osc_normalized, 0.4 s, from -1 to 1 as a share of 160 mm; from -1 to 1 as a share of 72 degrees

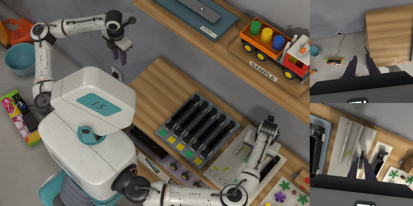R 526 -408 19, 0 0 -100, 24 -97 0, 22. L 438 281 132, 0 0 -100, 3 -100 0, 35. Base. Camera -254 -656 1734, 35 37 -86, 70 -71 -2

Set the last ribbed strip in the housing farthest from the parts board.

[0.092, 0.019, 0.103, -0.025, 0.089, 0.006, 0.66, 0.000, 0.000, 0.000, 0.000, 0.000, 0.000, 0.46, 0.000, 0.000, 0.000]
